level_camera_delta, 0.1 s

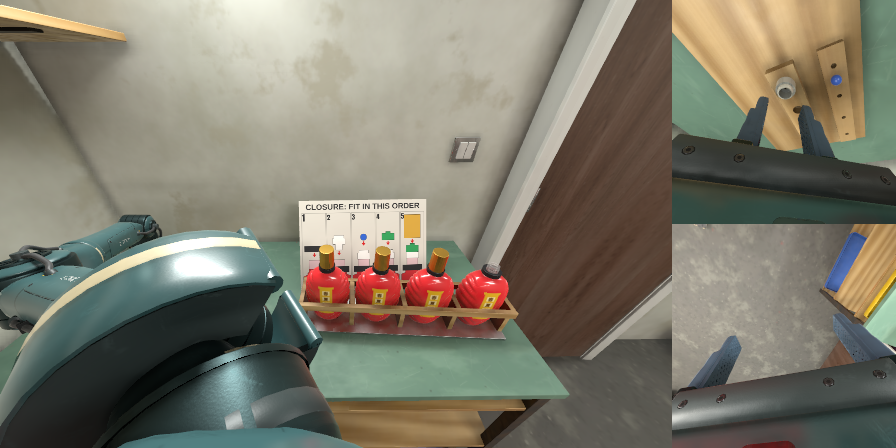R 455 250 -142, 0 100 0, -56 0 83, 110. L -549 515 508, -20 97 14, -57 0 -82, 37. Base. Head 56 32. Camera 593, 0 54 84, 100 0 0

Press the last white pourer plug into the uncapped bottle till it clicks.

R500500500 L500520501 B500500500
